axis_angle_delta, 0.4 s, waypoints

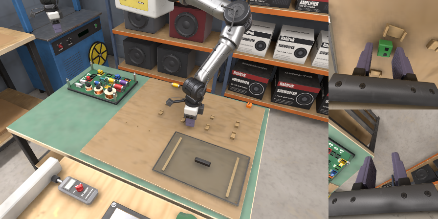R 360 -360 228, 0 0 -100, -38 -93 -1, 32. L 365 567 33, 0 1 -100, -95 -33 0, 38. Base. Camera 1029 918 744, -60 -46 -66, -60 80 0

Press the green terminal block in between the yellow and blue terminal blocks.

right position: 0.0 0.0 0.0
left position: -0.1 0.0 -1.0; rotation: -0.54 0.48 0.69 0.2
base: 0.0 0.0 0.0
